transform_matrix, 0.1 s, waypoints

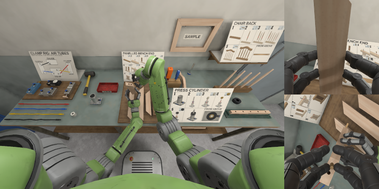R 552 34 310, 46 34 -82, -67 -46 -58, 4, tips 18 -10 146, 18 10 146, -18 11 147, -18 -11 147. L 578 78 179, 96 15 25, 12 -99 11, 37, tips 18 26 145, 18 -27 146, -18 -27 146, -18 26 146. Base. Head 0 54. Camera 106 0 773, 59 0 -81, 0 -100 0
right matrix: 0.574 -0.674 0.465 0.552 -0.819 -0.460 0.343 0.034 -0.018 -0.578 -0.816 0.310; gripper: 0.004; thumb: 0.018 -0.010 0.146; index: 0.018 0.010 0.146; middle: -0.018 0.011 0.147; ring: -0.018 -0.011 0.147
left matrix: -0.261 0.123 0.957 0.578 0.079 -0.986 0.149 0.078 0.962 0.115 0.247 0.179; gripper: 0.037; thumb: 0.018 0.026 0.145; index: 0.018 -0.027 0.146; middle: -0.018 -0.027 0.146; ring: -0.018 0.026 0.146
base: 0.000 0.000 0.000
head: 0.001 0.944

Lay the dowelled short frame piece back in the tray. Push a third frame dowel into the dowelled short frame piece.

right matrix: 0.574 -0.674 0.465 0.551 -0.818 -0.460 0.344 0.041 -0.018 -0.578 -0.816 0.304; thumb: 0.018 -0.010 0.147; middle: -0.018 0.009 0.146; ring: -0.018 -0.008 0.146
left matrix: -0.264 0.123 0.957 0.578 0.079 -0.986 0.148 0.078 0.961 0.115 0.250 0.179; gripper: 0.022; thumb: 0.018 -0.008 0.129; index: 0.018 0.021 0.118; middle: -0.018 0.021 0.118; ring: -0.018 -0.022 0.118
head: 0.002 0.943
